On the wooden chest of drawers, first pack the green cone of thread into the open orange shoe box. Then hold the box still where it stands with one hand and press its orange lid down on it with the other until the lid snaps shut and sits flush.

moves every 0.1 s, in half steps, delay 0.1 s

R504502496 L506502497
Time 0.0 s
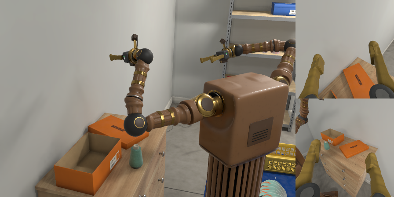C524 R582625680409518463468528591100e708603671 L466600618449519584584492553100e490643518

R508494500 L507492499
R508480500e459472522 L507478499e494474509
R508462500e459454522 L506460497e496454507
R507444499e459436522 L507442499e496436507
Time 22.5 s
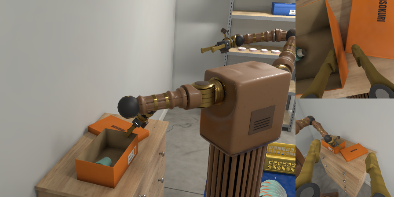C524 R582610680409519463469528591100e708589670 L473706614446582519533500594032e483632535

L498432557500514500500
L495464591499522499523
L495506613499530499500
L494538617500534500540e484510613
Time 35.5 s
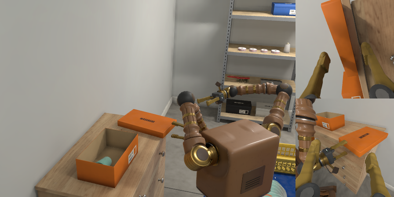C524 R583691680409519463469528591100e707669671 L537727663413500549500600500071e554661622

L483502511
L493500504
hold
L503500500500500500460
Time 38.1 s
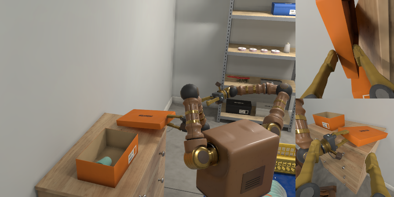C524 R583691680409519463469528591100e707669671 L529711662410500544500600501033e557646608

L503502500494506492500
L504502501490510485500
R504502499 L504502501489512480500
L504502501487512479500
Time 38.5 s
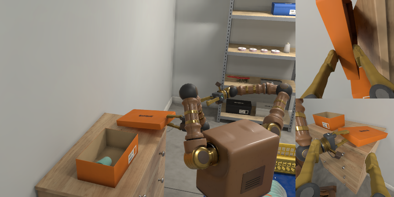C524 R583691680409519463469528591100e707669671 L529711662412505547504600498033e555645606

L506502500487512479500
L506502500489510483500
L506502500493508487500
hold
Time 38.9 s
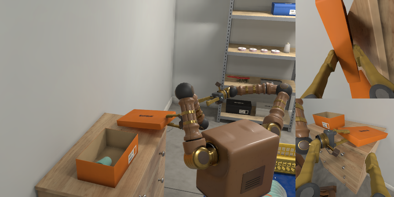C524 R582691680409519463469528591100e707670671 L529711662416517551514599491032e549641600

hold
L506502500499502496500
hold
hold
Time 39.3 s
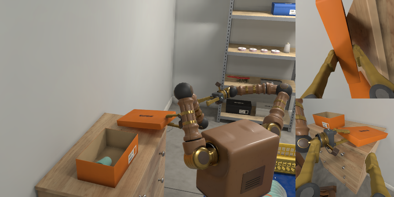C524 R582691680409519463469528591100e707670671 L529711662417518552515598490032e547641599

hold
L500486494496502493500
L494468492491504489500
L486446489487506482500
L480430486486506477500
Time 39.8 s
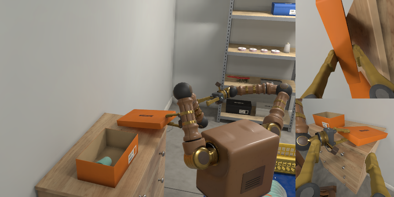C524 R583691680409519463469528591100e707670671 L529710662418521553518598488032e545639596

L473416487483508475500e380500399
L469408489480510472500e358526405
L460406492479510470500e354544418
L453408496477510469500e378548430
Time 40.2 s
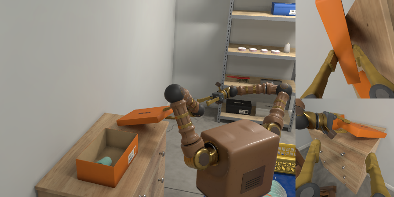C524 R583691680409519463469528591100e707670671 L525698660424537553530593478032e531636579

L451410502477510469500e406544447
L449412506477512469500
L445414510477512469500
L442418516476512470500
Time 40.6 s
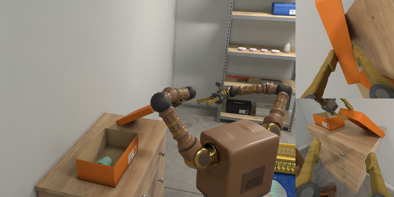C524 R582691680409519463469528591100e707670671 L517684660435557550544582464032e517641567

L439422522474512469500
L438426526473512471500
L437432530473512471500
L438438529471512472500
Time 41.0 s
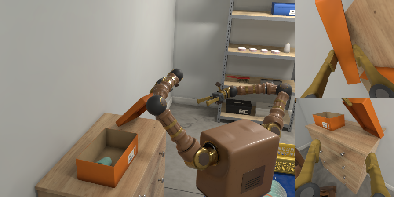C524 R582691680409519463469528591100e707669671 L507671663450574544555567450032e513644567

L445446519473508473500
L458454503474506475500
L469462483480500478500
L479468468483496480500
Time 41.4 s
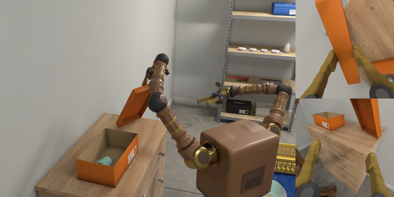C524 R582691680409519463469528591100e707669671 L497662667465587534562549438032e515645578

L484474456486492483500
L490480453486492486500
L494486458489492489500
L498490465491492492500
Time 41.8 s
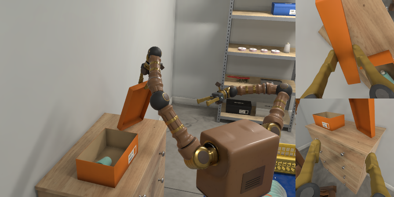C524 R582691680409519463469528591100e707669671 L493657662474593525568536436032e517645583

L501494476
L503498486
hold
hold
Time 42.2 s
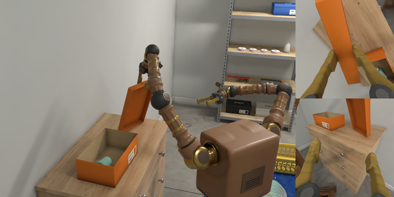C524 R582691680409519463469528591100e707669671 L492655658477595520571531437032e518645583

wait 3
L506504497
hold
hold
R506498500 L506500497
R506488500e466480517 L506490497e505500535
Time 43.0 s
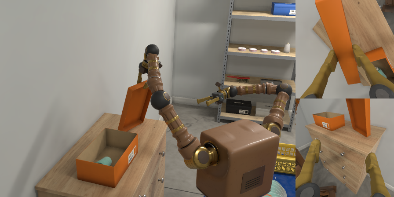C524 R582691680409519463469528591100e707669671 L491655658477595520572531437032e518645583

R506472500e466464517 L506474497e503484534
R507454499e465446516 L507456496e505468535
R507438499e466436514 L506440494e509462542
R506438497e465434516 L506440494e507462544
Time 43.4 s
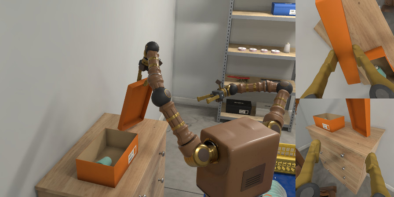C524 R582686680409519463469528591100e707666671 L491650658477595520572531437032e519641583

R506440500e465436516 L507444496e506464542
R506446500e465440519 L507452496e500466540
R506450500e465442519 L507454496e497466537
R506450497e463442520 L507454496e496466535
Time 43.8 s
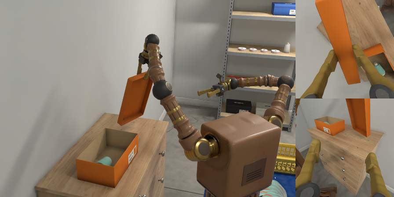C524 R582677680409519463469529591100e707657670 L491641658477595520572531437032e520633584

R506450497e463440520 L507452496e497464537
R507448499e463440520 L507452496e497464537
R506448500e463440520 L507450496e500464537
R507448499e463440520 L507452496e499464535
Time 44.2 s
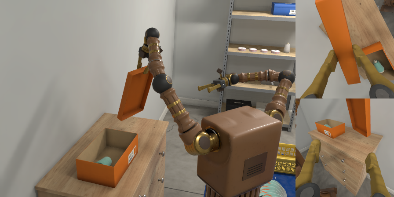C524 R582669680409519463469528591100e707649670 L491633658477595520572531437032e520625584

R507448499e463440520 L507452496e497464537
R507452499e462442522 L507456496e493464533
R506462500e462446524 L506466494e487468527
Re462462524 L506480494e487484527
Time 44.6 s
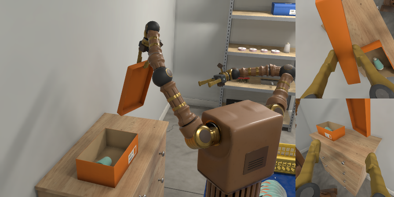C524 R582660680409519463469528591100e707641670 L491625658477595520572531437032e520616584

R506490500 Le492500531
hold
hold
hold
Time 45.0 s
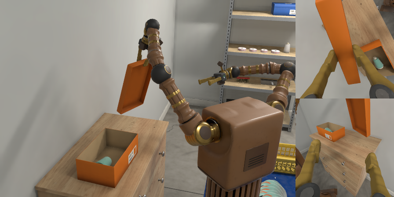C524 R582659680409519463469528591100e707637671 L491623658477595520572531437032e519612583

L498504487500494500500
L489504480500488500500
L476504468499478501500
L464504459499472501500
L454504449500464503500
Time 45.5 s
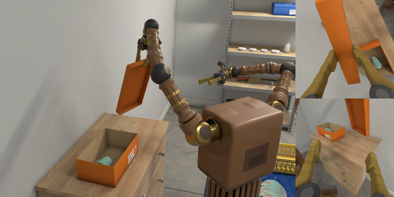C524 R582658680409519463469528591100e707637671 L489623656476595519575531441032e518612582

L446504441500458503500
L440506433500452503500
R504502496500500500484 L439506428500450503500
R490512485501500501500 L440506427500448503500
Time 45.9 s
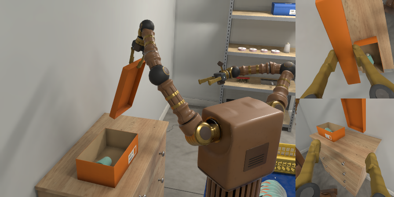C524 R582658680409519463469528591100e707637671 L480623648471595513585532458032e516613578

R469524469503498503460 L443506424500448503500
R443540450504498504471 L446506421499448501500
R422554434506498506463 L446506418499448501500
R407564423507498507500 L450506417497448503500
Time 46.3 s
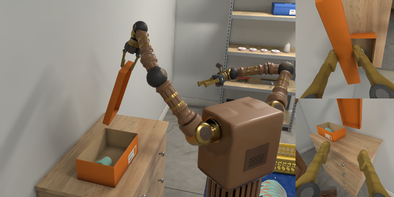C524 R578661676409518462468527591057e704638673 L470623637468595504593533483032e513613573

R400568416509498508500 L454506416499448504500
R399570412509496508500 L460506413499448504500e489510511
R397570410507496507500 L463506413500448503500e494506511
R397570410507496507500 L467506411500448503500e499502513
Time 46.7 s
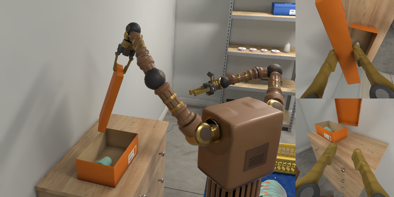C524 R562671664409517462465522591036e690645683 L461624624467594494594534510032e511614568

R396570412507498507500 L472504411500448503500e499502516
R396570412509498508500 L475504411500448503500e499502518
R395570410509498508500 L479504410500446503500e499504521
R395570410507496510500 L482504410499446504500e497504523
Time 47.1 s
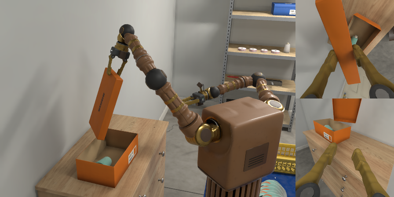C524 R545682651410516460463517591036e671662692 L455624611469594485587535535032e512612563

R395570410507496510500 L487504408499448504500e496504524
R395570410509498508500 L488504410497448503500e495506525
R395570410507498507500 L492506411499448501500e493506530
R396570409507498507500 L497504415499450501500e492508531
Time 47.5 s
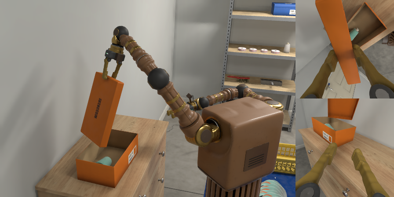C524 R528692638410513459460511591036e649681691 L451625597473593476573536558032e515610559

R396572409507498507500 L501504419500452503500e490508533
R397570410509498508500 L504504425499456504500e488510535
R400568413509498508500 L505504432499460504500e485512538
R412562421509498506500 L507504439499464501500e482514541
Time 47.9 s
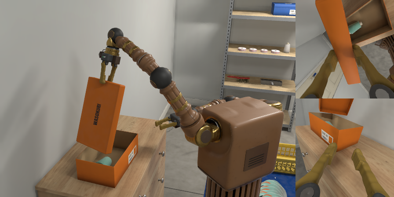C524 R511703624410512458458506591036e630695682 L449625585480593469554537575032e517608556

R426554433507498504500 L507504448499468501500e478516543
R443542447506498503500 L508504455499472501500e475518545
R459532459504498504500 L510504462499478501500e473518544
R477522475 L508502469499482501500e472520545
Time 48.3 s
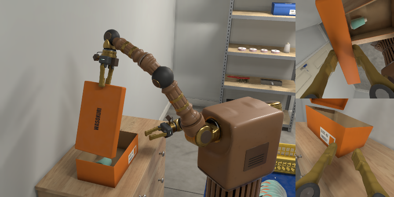C524 R498711613410511457457501590036e617702671 L449625576485593465539538584032e519607555

R491512486 L508502477499486501500e469520545
L508504483e466522546
hold
L508504494
